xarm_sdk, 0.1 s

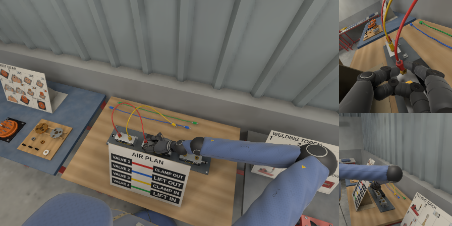R 533 143 93, 2 83 -55, 88 -28 -38, 0, tips 0 0 168, 15 28 178, -15 -24 119. Base. Camera 195 -134 1063, 52 19 -84, 33 -94 -1
arm.set_servo_cartesian([533.3, 142.7, 93.3, -145.3, -47.9, 45.5])
arm.set_gripper_position(0)
arm.move_thumb(0.0, -0.3, 168.4)
arm.move_index(15.2, 27.9, 177.9)
arm.move_middle(-15.2, -24.4, 119.5)
base.move(0.0, 0.0, 0.0)

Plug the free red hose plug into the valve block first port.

arm.set_servo_cartesian([533.0, 142.5, 90.3, -145.4, -47.7, 45.6])
arm.move_thumb(0.0, 17.1, 155.8)
arm.move_index(15.2, 3.5, 169.6)
arm.move_middle(-15.2, -25.3, 118.7)
